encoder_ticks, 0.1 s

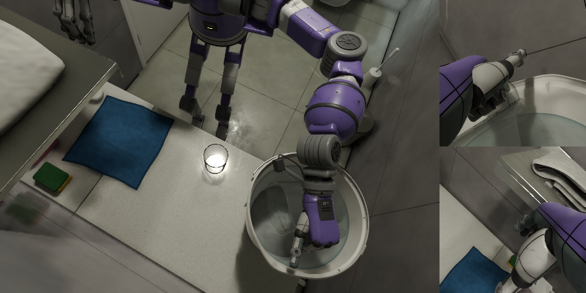R joints 164 29 -75 82 -87 109 -126, 474 -100 479, 0 0 -100, 100 0 0, 96, tips 15 -12 123, 21 106 124, 4 106 125, -13 107 122. L joints 137 50 -105 65 56 -39 63, 763 401 246, 51 -1 -86, -79 -40 -46, 0, tips 69 -94 79, 23 -45 57, 5 -45 54, -13 -44 54. Torso joints 374. Camera 819 202 834, -38 -5 -92, -25 97 5
3910,2376,1198,2978,1057,3286,616,96,15,-12,123,21,106,124,4,106,125,-13,107,122,3610,2618,853,2786,2689,1608,2764,0,69,-94,79,23,-45,57,5,-45,54,-13,-44,54,374

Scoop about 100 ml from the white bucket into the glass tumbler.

3910,2376,1198,2978,1057,3286,617,96,15,-12,123,21,106,124,4,106,125,-13,107,122,3618,2615,860,2777,2710,1600,2743,0,64,-96,79,24,-47,55,5,-46,52,-12,-46,52,374
